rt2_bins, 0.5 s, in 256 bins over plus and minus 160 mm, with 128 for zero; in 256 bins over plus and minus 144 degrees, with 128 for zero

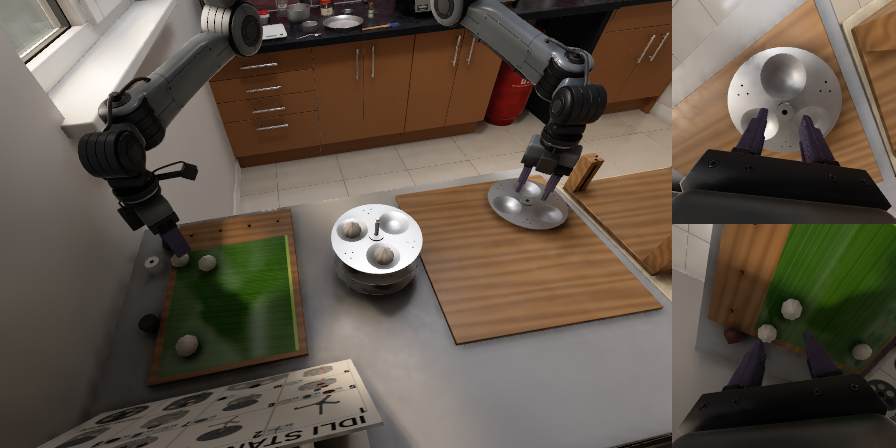R 280 -408 104, 2 3 -100, 83 55 3, 54. L 284 391 62, 0 0 -100, 72 70 0, 45. Base. Camera 755 -148 587, -67 10 -74, 20 98 -5

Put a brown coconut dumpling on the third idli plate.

0 69 86 117 127 129 112 108 128 128 128 128 128 128 132 128 128 128
